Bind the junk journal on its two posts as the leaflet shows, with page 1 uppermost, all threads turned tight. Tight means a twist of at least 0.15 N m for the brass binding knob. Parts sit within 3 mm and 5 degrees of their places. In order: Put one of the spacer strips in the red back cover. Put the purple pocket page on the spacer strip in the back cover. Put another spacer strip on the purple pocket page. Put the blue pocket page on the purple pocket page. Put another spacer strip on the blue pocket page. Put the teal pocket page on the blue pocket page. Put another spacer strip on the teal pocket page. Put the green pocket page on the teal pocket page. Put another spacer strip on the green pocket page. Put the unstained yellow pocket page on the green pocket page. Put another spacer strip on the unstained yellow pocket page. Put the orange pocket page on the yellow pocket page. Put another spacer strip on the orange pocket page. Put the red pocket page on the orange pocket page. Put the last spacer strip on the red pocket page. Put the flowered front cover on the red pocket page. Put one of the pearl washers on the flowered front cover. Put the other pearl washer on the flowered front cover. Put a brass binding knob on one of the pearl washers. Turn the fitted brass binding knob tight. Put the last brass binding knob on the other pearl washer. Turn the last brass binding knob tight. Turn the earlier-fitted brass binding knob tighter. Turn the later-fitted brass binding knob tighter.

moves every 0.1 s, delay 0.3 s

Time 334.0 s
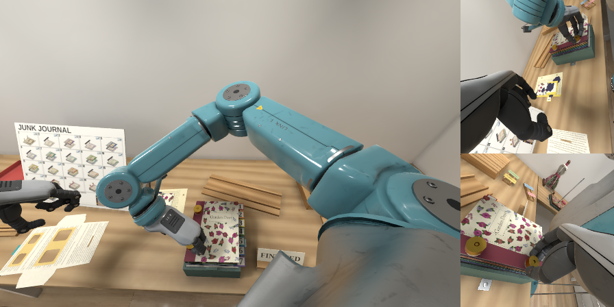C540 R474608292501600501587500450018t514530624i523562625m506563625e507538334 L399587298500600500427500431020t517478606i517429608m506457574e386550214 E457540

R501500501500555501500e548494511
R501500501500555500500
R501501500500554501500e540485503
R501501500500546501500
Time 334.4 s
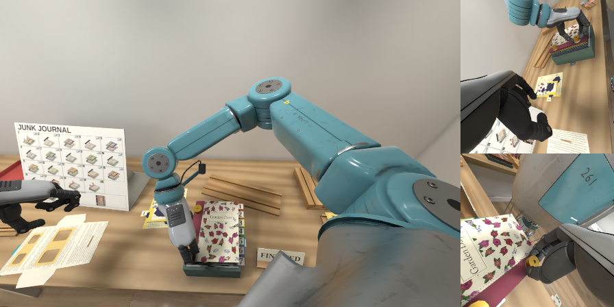C540 R474608292501600501523501403017t513530624i523562625m506562625e525537342 L399587298500600500427500431020t517478606i517429608m506457574e386550214 E457540

R501500500500538501500
R501500500500528501500
R501500499500514501500
hold
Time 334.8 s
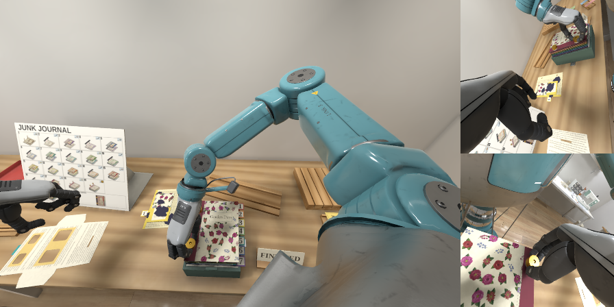C540 R474608292501600500448501414017t514530624i523562625m506563625e542532343 L399587298500600500427500432020t517478606i517429608m506457574e386550214 E457540

hold
hold
R500500500500493500500t502506499i500497500m500497499
R500500500500486500500t500501500i500499500m500499500e500515502
